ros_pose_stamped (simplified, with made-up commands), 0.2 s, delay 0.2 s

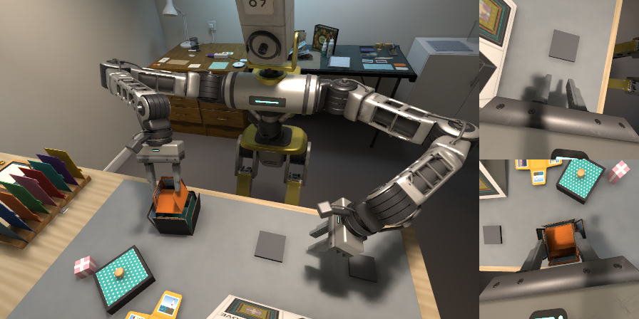R 437 -217 173, 41 8 -91, 17 -99 -1, 58. L 464 184 94, 0 -50 -87, -100 1 0, 30. Base. Camera 771 114 634, -70 -24 -68, -26 96 -7
right_pose: {position: {x: 0.4371, y: -0.2166, z: 0.1727}, orientation: {x: -0.973, y: -0.084, z: -0.215, w: 0.022}}
right_gripper: {position: 0.0579}
left_pose: {position: {x: 0.4639, y: 0.1837, z: 0.0939}, orientation: {x: 0.680, y: -0.687, z: 0.183, w: 0.182}}
left_gripper: {position: 0.0300}
base: {forward: 0.0000, left: 0.0000, turn_left: 0.000}

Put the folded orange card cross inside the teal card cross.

right_pose: {position: {x: 0.4377, y: -0.2174, z: 0.1371}, orientation: {x: -0.973, y: -0.086, z: -0.215, w: 0.022}}
right_gripper: {position: 0.0536}
base: {forward: -0.0002, left: 0.0000, turn_left: 0.000}
